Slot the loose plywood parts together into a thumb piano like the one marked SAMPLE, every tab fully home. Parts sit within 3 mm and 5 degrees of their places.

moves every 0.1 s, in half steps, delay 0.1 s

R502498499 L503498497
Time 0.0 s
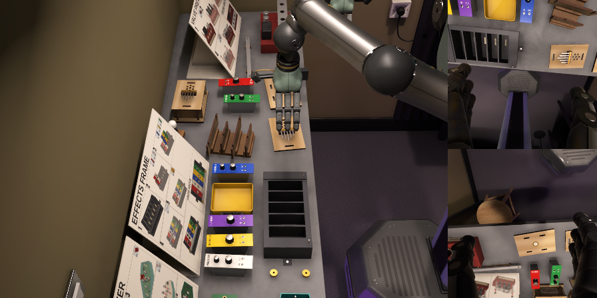C548 R577762619499600500498500400126t500425645i523574647m500574647r477574647e647666635 L524744506500600500503500600126t500576645i523426647m500426647r477426647e570668447

R502504507500496500500t500503500i500496500m500496500r500496500
R504514520500488500500t500507500i500493500m500493500r500493500
R504524535500480500500t500510500i500491500m500491500r500491500
R504530543498470499500t500510500i500490500m500490500r500490500
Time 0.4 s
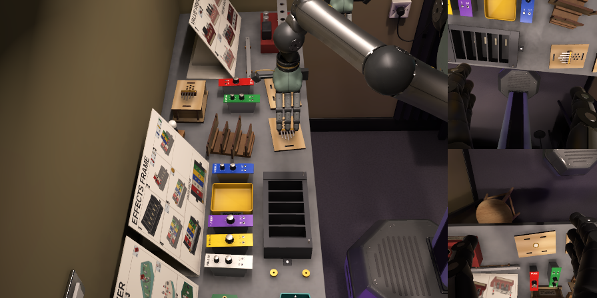C548 R577765623499600499504499400120t500430646i523568647m500568647r477568647e647666635 L524744506500600500503500600126t500576645i523426647m500426647r477426647e570668448

R503532545498466499500t500509500i500490500m500490500r500490500
R503532545498464499500t500507499i500490499m500490499r500490499
R505532545498462499500t500506499i500489499m500489499r500489499
R503532545498462499500t500506500i500489500m500489500r500489500
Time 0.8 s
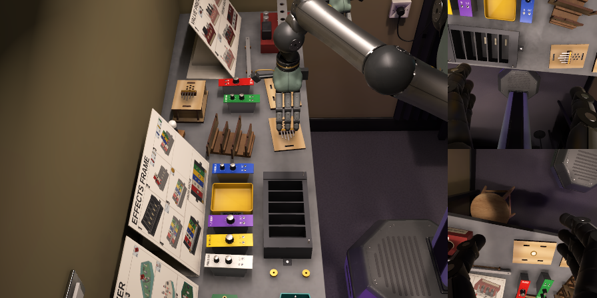C548 R578773634501600497533497406095t500441645i523553646m500553646r477553646e646670637 L524744506500600500503500600126t500576645i523426647m500426647r477426647e570668447

R503532547500462500500t500507499i500489500m500489500r500489500
R505534547500464500500t500508499i500489500m500489500r500489500
R505534547500464500500t500509500i500489500m500489500r500489500
R503532547498464499500t500510500i500489500m500489500r500489500
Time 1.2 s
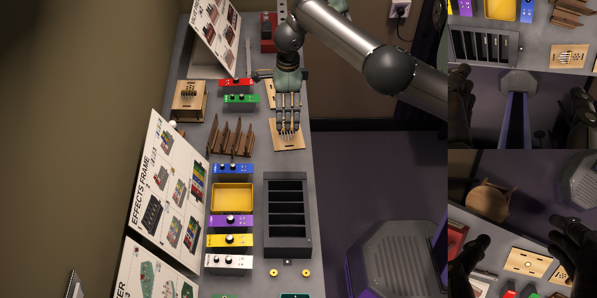C548 R578780644502600497555496416076t500448645i523541646m500541646r477541646e643671638 L524744506500600500503500600126t500576645i523426647m500426647r477426647e570668447

R503532547498464499500t500510500i500488500m500488500r500488500
R503532545500464500500t500510500i500488500m500488500r500488500
R503528540500470500500t500510500i500488500m500488500r500488500
R504524537500478500500t500511500i500488500m500488500r500488500
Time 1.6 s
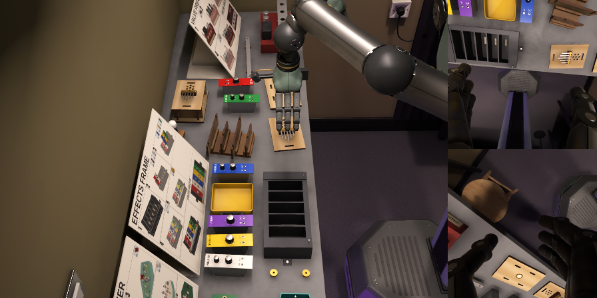C548 R578788655504600496576494436048t500460645i523526647m500526647r477526647e637675639 L524744506500600500503500600126t500576645i523426647m500426647r477426647e570668447

R504514522502488501500t500511500i500489500m500489500r500489500
R504504507t500512500i500495500m500495500r500495500
Rt500512500i500496500m500496500r500496500
R503496497500500500500t500512500
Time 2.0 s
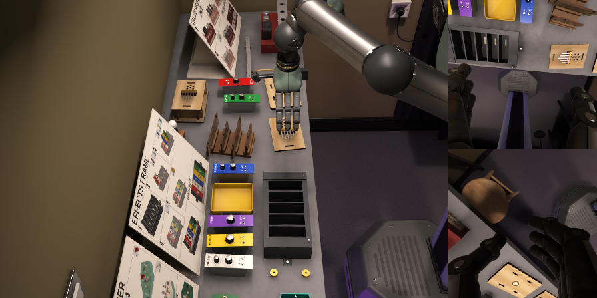C548 R578791659504600497580495440028t500471645i523517647m500517647r477517647e636676639 L524744506500600500503500600126t500576645i523426647m500426647r477426647e570668447

Rt500504500i500499500m500499500r500499500
Rt500508497i500494498m500494498r500494498
Rt500502500i500499500m500499500r500499500
Rt500504500 B504504505
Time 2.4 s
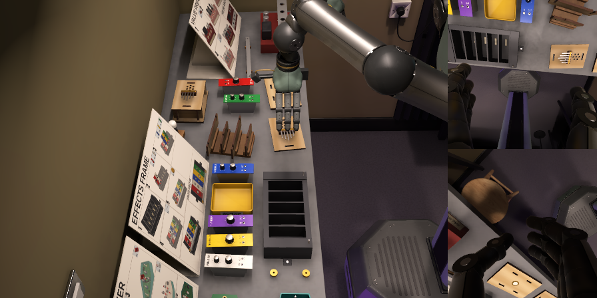C548 R578791658504600497580495440014t500481644i523513646m500513646r477513646e636676639 L524744506500600500503500600126t500576645i523426647m500426647r477426647e570668447

Ri500502501m500502501r500502501 B510513516
R498496493t500505498i500498499m500498499r500498499 B517523528
Rt500512495i500493497m500493497r500493497 B524533539
Rt500501501i500501500m500501500r500501500 B530541547
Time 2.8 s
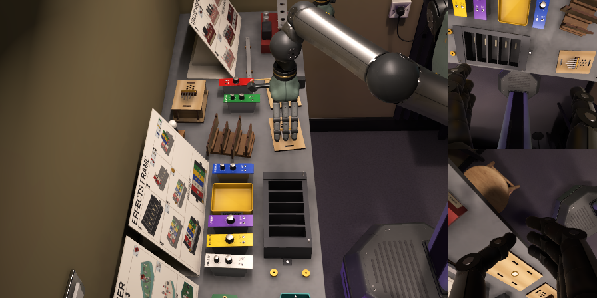C548 R560791643504600497584495446008t500486643i523511645m500511645r477511645e618676628 L518744487500600500495500600126t500576645i523426647m500426647r477426647e568668431

Rt500501500i500500501m500500501r500500501 B534548555
Rt500495503i500504502m500504502r500504502 B536552560
B537552561
B536552560
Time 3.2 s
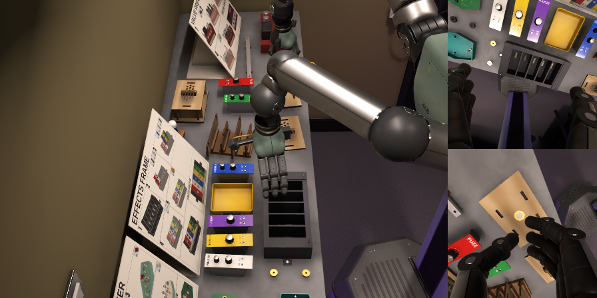C548 R526791606505600498591494459010t500485644i523513646m500513646r477513646e591676605 L507744445501600500480500598126t500576645i523426647m500426647r477426647e566668403

B534549558
Ri500501500m500501500r500501500 B532545554
B528538546
B522530536
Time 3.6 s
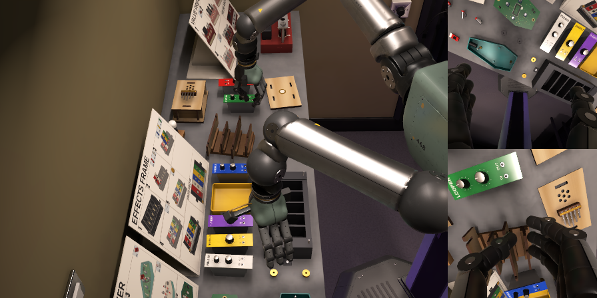C548 R496790561505600499597495475013t500484645i523514647m500514647r477514647e560676570 L505744399500600500464500593126t500576645i523426647m500426647r477426647e570668367

B515520524
B508510512
hold
hold
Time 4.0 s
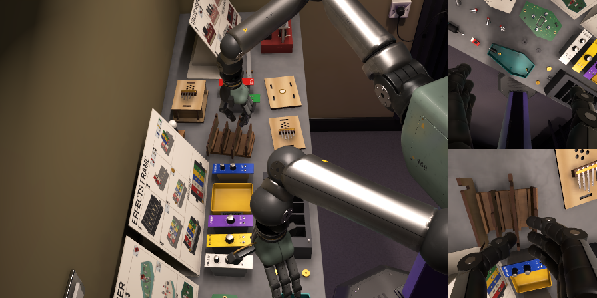C548 R488790543505600499598495481013t500484645i523515647m500515647r477515647e548676552 L506744382500600501459499591126t500576645i523426647m500426647r477426647e573668351

hold
hold
hold
hold
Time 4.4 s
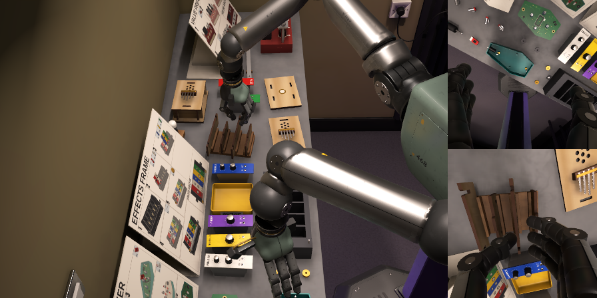C548 R488791544505600499598494481013t500484645i523515647m500515647r477515647e548676552 L506744384500600500459500591126t500576645i523426647m500426647r477426647e573668351

hold
hold
hold
R499522502
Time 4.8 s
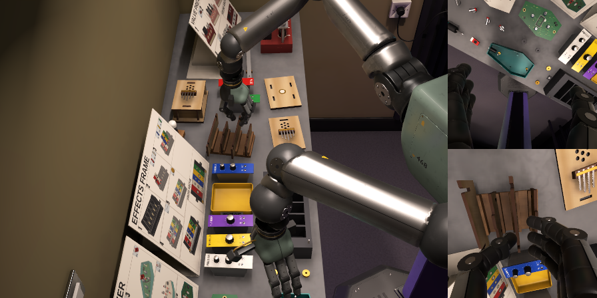C548 R488791544505600499598495481013t500484645i523515647m500515647r477515647e548676552 L506744383500600500459500591126t500576645i523426647m500426647r477426647e573668351

R498544501
R497556503
R495552503
R499544502
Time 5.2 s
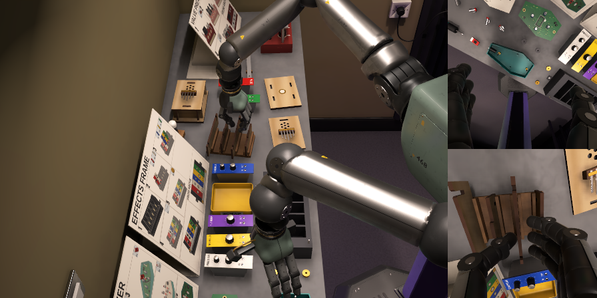C548 R486800545506600499598494481014t500484645i523515647m500515647r477515647e545682553 L506744383500600500459500591126t500576645i523426647m500426647r477426647e573668351

R504532499t500502500i500498500m500498500r500498500
R504526499t500505500i500495500m500495500r500495500
R504524499t500505500i500495500m500495500r500495500
R502514499t500505500i500495500m500495500r500495500
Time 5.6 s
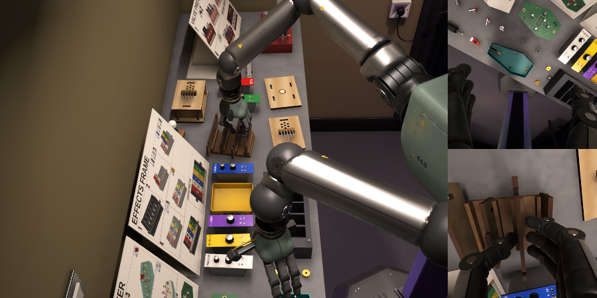C548 R486809545505600499598494481007t500487645i523511647m500511647r477511647e541688553 L506744383500600500459500591126t500576645i523426647m500426647r477426647e573668351

Rt500505500i500494500m500494500r500494500
Rt500501500i500494500m500494500r500494500
Rt500507497i500497498m500497498r500497498
R504494499t500520489i500492495m500492495r500492495
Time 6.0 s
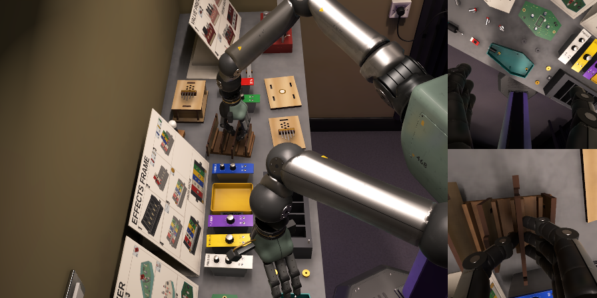C548 R486809545505600499598495481003t500487646i523508647m500508647r477508647e541689553 L506744383500600500459500591126t500576645i523426647m500426647r477426647e573668351

R504482499t500530481i500486492m500486492r500486492
R502466499t500531480i500484492m500484492r500484492
R502450499
R506438502
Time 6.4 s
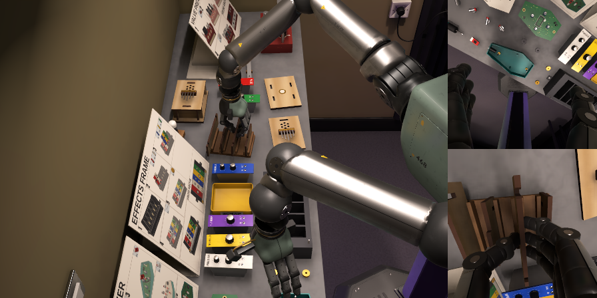C548 R486803545505600499598495481000t500490644i523508646m500508646r477508646e543685553 L506744383500600500459500591126t500576645i523426647m500426647r477426647e573668351

R514424515
R527420529500496500500
R544438550501492498500
R561462568499490498500
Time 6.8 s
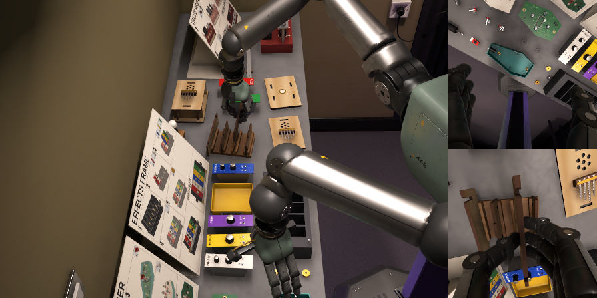C548 R491789551505600499599495484000t500490644i523508646m500508646r477508646e552674554 L506744383500600500459500591126t500576645i523426647m500426647r477426647e573668351

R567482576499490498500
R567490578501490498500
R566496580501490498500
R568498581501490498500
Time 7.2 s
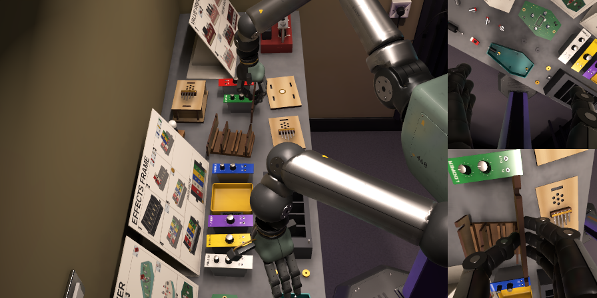C548 R505787568507600499599493491000t500490644i523508646m500508646r477508646e561668556 L506744383500600500459500591126t500576645i523426647m500426647r477426647e573668351

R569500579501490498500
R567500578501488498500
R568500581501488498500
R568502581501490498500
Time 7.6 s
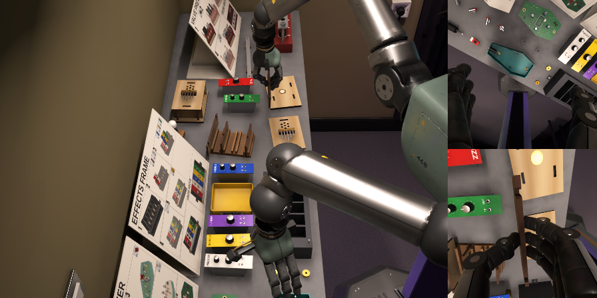C548 R517787584508600500600492499000t500491644i523508646m500508646r477508646e566666556 L506744383500600500459500591126t500576645i523426647m500426647r477426647e573668351

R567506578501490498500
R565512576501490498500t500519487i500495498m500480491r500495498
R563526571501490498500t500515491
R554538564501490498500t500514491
